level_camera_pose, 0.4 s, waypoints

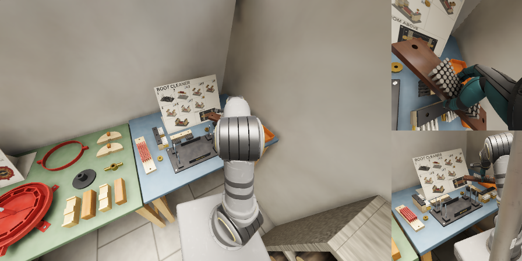R 202 514 544, 3 100 -4, 41 2 91, 49, tips 12 9 105, 20 70 105, 6 70 105. Base. Camera 658, 0 74 68, 100 0 0
R551629386503600496541502591049t500500500i500500500m500500500 B500500500

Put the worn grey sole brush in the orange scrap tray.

R584642404504600493583501555034t502531493i499484498m499483497
